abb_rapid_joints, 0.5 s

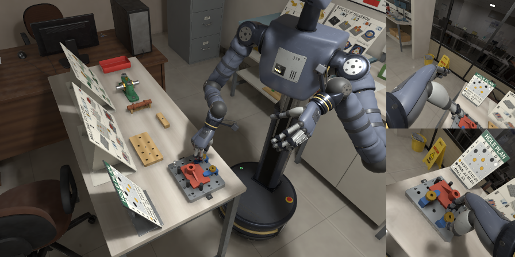R joints 17 22 -38 113 5 -83 41, 493 -115 75, -1 0 -100, 100 2 -1, 19, tips 8 29 123, 24 61 125, 7 64 125, -10 43 56, -22 42 51. L joints 44 42 -18 137 40 -91 102, 517 166 436, 46 -69 -56, -84 -55 -1, 96, tips 15 12 123, 21 -106 124, 4 -106 125, -13 -107 122, -28 -104 102. Torso joints 820. Camera 1145 385 995, -56 -48 -68, -67 74 3
T_ROB_R: MoveAbsJ [16.8,21.9,-37.6,112.8,4.7,-83.4,41.4], vmax, fine, tool0;
T_ROB_R: g_MoveTo 19.1;
T_ROB_R: Set_thumb [8.0,28.7,123.2];
T_ROB_R: Set_index [24.3,61.5,125.4];
T_ROB_R: Set_middle [6.7,64.2,124.9];
T_ROB_R: Set_ring [-10.0,43.1,55.5];
T_ROB_R: Set_little [-21.9,41.8,50.7];
T_ROB_L: MoveAbsJ [43.6,42.3,-17.7,136.7,40.2,-90.6,102.2], vmax, fine, tool0;
T_ROB_L: g_MoveTo 96.0;
T_ROB_L: Set_thumb [15.0,12.0,123.1];
T_ROB_L: Set_index [21.1,-105.6,124.2];
T_ROB_L: Set_middle [4.0,-106.2,125.3];
T_ROB_L: Set_ring [-12.6,-106.9,121.5];
T_ROB_L: Set_little [-28.1,-104.4,102.2];
Set_torso [819.8];

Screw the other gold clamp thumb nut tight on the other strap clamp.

T_ROB_R: MoveAbsJ [16.5,19.4,-37.5,112.2,-0.2,-86.9,46.1], vmax, fine, tool0;
T_ROB_R: g_MoveTo 3.8;
T_ROB_R: Set_thumb [26.0,56.7,112.3];
T_ROB_R: Set_index [21.3,45.3,119.4];
T_ROB_R: Set_middle [5.7,50.2,119.0];
T_ROB_R: Set_ring [-10.4,42.8,55.7];
T_ROB_R: Set_little [-21.4,41.6,50.9];
